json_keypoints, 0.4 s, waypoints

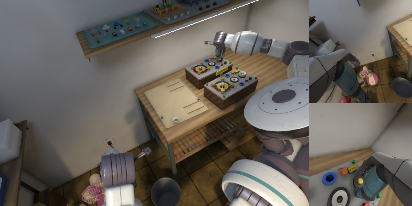R 762 -674 134, 1 -1 -100, 20 -98 1, 42, tips 22 25 153, 34 88 155, 9 88 154. L 513 456 293, 0 0 -100, -100 0 0, 119, tips 21 14 152, 30 -130 154, 6 -130 154. Base. Camera 130 503 944, 59 -42 -69, -69 -71 -16
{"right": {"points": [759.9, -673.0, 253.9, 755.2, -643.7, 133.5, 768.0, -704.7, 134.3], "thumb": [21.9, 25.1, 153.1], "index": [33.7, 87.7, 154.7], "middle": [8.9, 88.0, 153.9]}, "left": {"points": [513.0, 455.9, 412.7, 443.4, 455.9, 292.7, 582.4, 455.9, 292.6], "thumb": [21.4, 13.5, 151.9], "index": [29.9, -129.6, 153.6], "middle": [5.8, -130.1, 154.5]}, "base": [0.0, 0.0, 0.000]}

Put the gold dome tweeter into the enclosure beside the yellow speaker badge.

{"right": {"points": [760.7, -672.2, 249.9, 756.4, -650.8, 129.5, 766.8, -697.5, 130.3], "thumb": [22.3, 28.2, 152.6], "index": [33.8, 85.7, 154.2], "middle": [8.9, 86.0, 153.4]}, "left": {"points": [512.3, 456.5, 412.7, 442.7, 456.5, 292.7, 581.7, 456.6, 292.6]}, "base": [0.1, 0.0, 0.000]}
